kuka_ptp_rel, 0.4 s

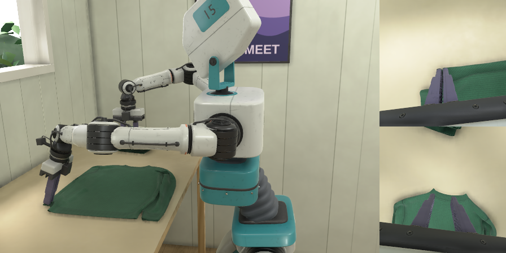R joints 119 46 -121 90 -70 81 -53, 503 -285 898, 0 0 -100, -100 -1 0, 39. L joints 94 17 -106 63 85 -65 49, 666 120 817, 35 0 -94, 0 -100 0, 4. Torso joints 270. Base. Camera -57 1191 1379, 19 -95 -25, -98 -19 -2

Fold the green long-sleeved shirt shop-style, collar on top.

R: PTP_REL {A1 0.09, A2 0.13, A3 -0.01, A4 0.19, A5 -0.04, A6 -0.01, A7 0.06}
L: PTP_REL {A1 0.44, A2 1.13, A3 0.19, A4 1.27, A5 -1.19, A6 1.58, A7 -1.46}
L: GRIP(0.0)
